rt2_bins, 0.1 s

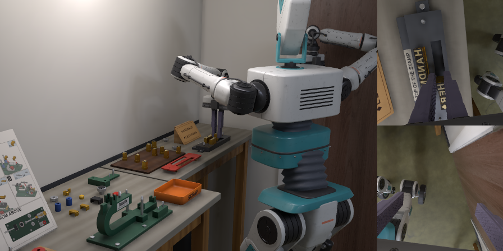R 281 -340 241, 0 0 -100, 0 -100 0, 128. L 478 -1 51, 0 0 -100, -89 -46 0, 14. Base. Camera -1238 1365 632, 79 -56 -24, -57 -82 2

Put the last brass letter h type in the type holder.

0 128 128 128 128 128 128 0 128 128 127 128 128 127 255 128 128 128
